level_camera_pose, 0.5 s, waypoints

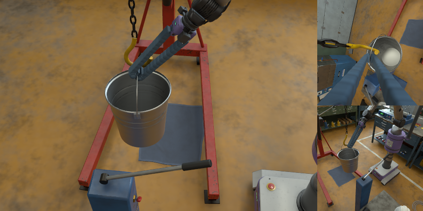R -113 1126 1091, -62 78 3, 78 62 8, 0. Camera 2198, -2 77 63, 100 3 0
R472781523438578503578562508000

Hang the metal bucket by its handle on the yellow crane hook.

R472782522438579502578562507000
